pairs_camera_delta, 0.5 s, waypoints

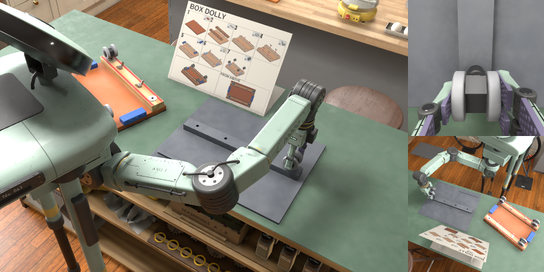R 268 68 1295, -2 72 70, 53 -58 62, 42. Base. Camera 1894, 2 -72 -69

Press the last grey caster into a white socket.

position x=-3 y=-29 z=-23 rotation rx=+0.0 ry=+0.3 rz=+0.4 grip=-15 | base forward=+0 left=+0 turn_left=+0.0
